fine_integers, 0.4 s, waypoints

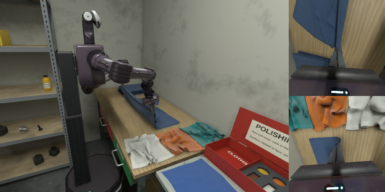R 397 -341 980, 27 0 -96, -96 0 -27, 3. L 398 301 981, 27 0 -96, -96 0 -27, 3. Base. Camera -101 -1163 1441, 43 84 -34, 89 -45 3
39653,-34076,97954,-20705,20731,-2823,344,39844,30142,98103,-20735,20755,-2951,342,0,0,0

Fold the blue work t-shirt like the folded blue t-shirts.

35853,-34192,94380,-21338,21347,-1744,0,36133,30207,94407,-21269,21325,-1799,0,-7,-1,1
